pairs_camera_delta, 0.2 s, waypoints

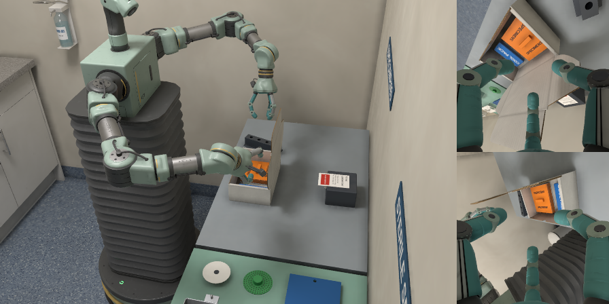R 68 38 1533, 37 8 93, -75 61 24, 68, tips 0 -46 147, 35 20 147, -35 20 147. L 144 -148 1859, -2 97 24, 52 -20 83, 56, tips 0 36 146, 31 -18 146, -31 -17 146. Base. Camera 1191, -4 -81 -58

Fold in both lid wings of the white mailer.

R: position x=+80 y=-30 z=+31 rotation rx=-17.7 ry=-9.7 rz=+11.0 grip=-20 thumb thumb_x=+0 thumb_y=+10 thumb_z=+0 index index_x=-3 index_y=-1 index_z=+0 middle middle_x=+3 middle_y=-1 middle_z=+0 | L: position x=+87 y=-30 z=-39 rotation rx=-7.0 ry=-7.9 rz=+3.2 grip=-1 thumb thumb_x=+0 thumb_y=+0 thumb_z=+0 index index_x=+0 index_y=+0 index_z=+0 middle middle_x=+0 middle_y=+0 middle_z=+0 | base forward=+0 left=+0 turn_left=+0.0
